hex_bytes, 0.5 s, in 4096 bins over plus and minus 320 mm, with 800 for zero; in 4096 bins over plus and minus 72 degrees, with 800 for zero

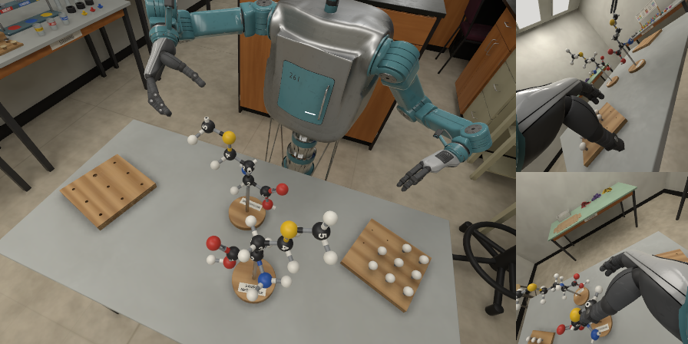R -156 371 532, 69 50 -53, -72 39 -57, 88, tips 15 -5 124, 24 98 126, 6 98 126. L 508 641 509, -37 91 -18, 77 41 49, 87, tips 15 4 125, 24 -98 125, 6 -98 125. Base. Camera 779, 4 77 64, 100 -5 0

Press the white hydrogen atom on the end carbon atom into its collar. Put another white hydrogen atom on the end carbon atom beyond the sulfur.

75986289B80978D81313380080080080080080080080980068C6259A78446D290D71C7FC793801800884801803883800800800800
